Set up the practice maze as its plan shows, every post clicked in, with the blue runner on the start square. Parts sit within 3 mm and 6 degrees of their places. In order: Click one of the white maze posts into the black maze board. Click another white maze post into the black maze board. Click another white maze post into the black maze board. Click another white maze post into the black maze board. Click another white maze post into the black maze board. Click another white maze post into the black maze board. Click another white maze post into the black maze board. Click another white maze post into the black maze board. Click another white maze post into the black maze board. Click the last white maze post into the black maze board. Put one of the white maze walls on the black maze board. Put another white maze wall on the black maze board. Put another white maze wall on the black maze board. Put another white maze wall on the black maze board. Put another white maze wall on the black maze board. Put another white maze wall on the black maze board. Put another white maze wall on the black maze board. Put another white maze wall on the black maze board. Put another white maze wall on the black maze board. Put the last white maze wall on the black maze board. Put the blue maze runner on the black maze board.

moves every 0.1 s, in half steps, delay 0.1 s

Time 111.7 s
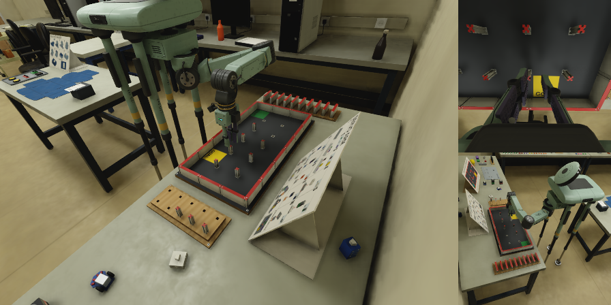C540 R493632420500600501443501418025e536575498

R432502379
R432502379
R432502379
R432500379
R430500378
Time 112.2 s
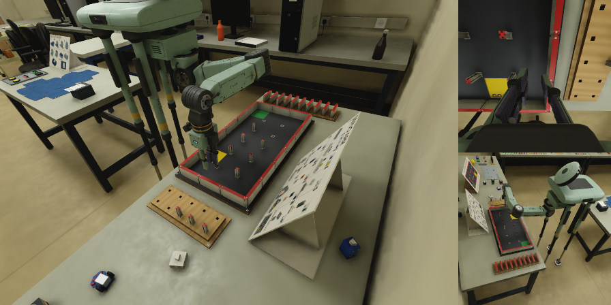C540 R475632389500600501443501418025e525573463

R432502379
R434502383
R440502392
R453508416
R474518449
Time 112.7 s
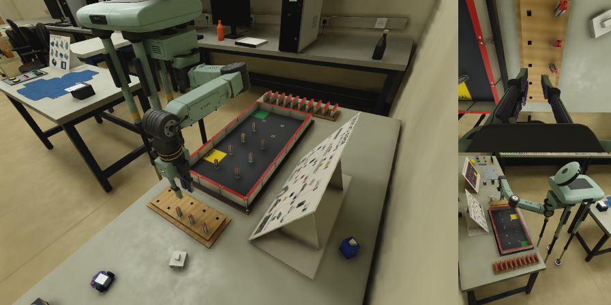C540 R456632358500600501443501418025e501575435

R491520477
R500514493
R502506497
hold
hold
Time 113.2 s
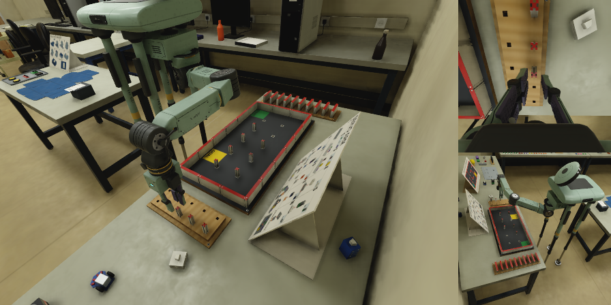C540 R452635351500600500443500418025e495578430

hold
hold
hold
R500516500
R500530500
R502538501
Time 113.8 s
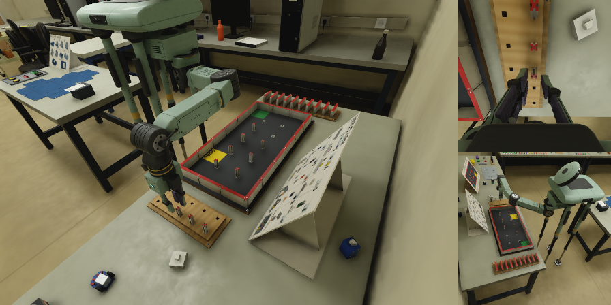C540 R453637351500600500443500418025e495578430

R502534501500500500475
R499522502
R497508501
hold
R500500500
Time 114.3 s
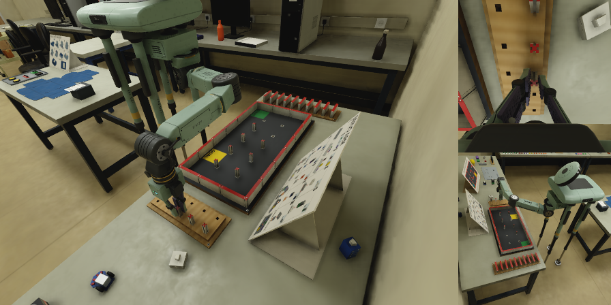C540 R453643351500600500443500418012e496582430

hold
hold
hold
hold
R500496500
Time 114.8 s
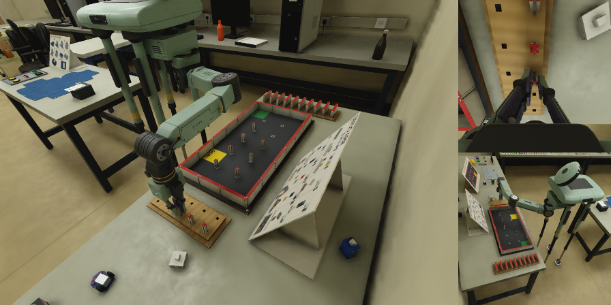C540 R453643351500600500443500418011e496582430

R500490500
R500476500
R503458502
R513432516
R530418534
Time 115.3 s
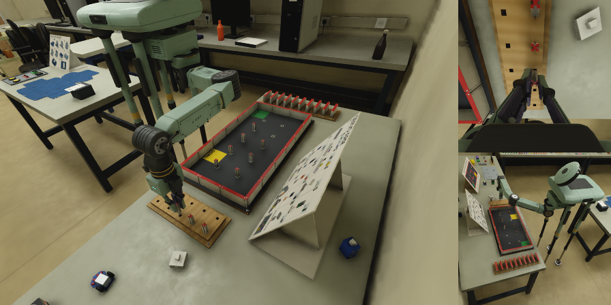C540 R453636351500600500443500418011e496579431

R559440566
R583476595
R596498608
R596500608
R595502610
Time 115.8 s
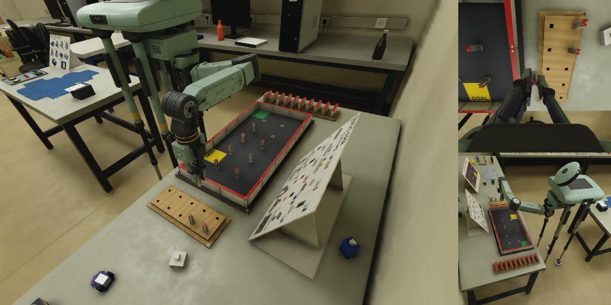C540 R472626372500600499443499418011e514572448

R595502610
R597502611
R600502610
R598502612
R597502611
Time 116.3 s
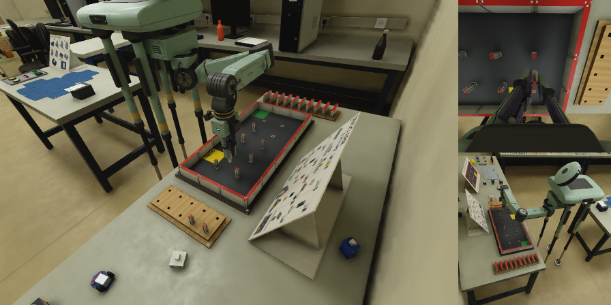C540 R497626401500600499443499418011e532572480

R595502610
R598502609
R598500609
R596500608
R593502608
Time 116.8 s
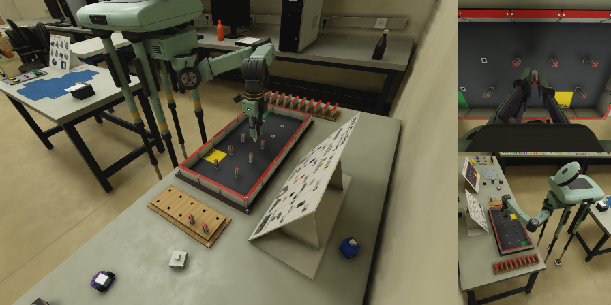C540 R522626429500600499443499418011e536576515

R595504610
R587516600
R572532582
R543542548
R517542518
